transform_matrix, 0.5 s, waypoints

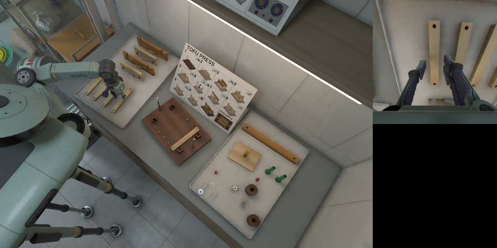R 536 47 52, 0 0 -100, 4 100 0, 40. Base. Camera 138 -581 1212, 34 19 -92, 49 -87 1
matrix: -0.999 0.044 -0.001 0.536 0.044 0.999 0.000 0.047 0.001 0.000 -1.000 0.052; gripper: 0.040
base: 0.000 0.000 0.000

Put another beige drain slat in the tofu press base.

matrix: -0.999 0.045 -0.001 0.536 0.045 0.999 -0.001 0.047 0.001 -0.001 -1.000 0.028
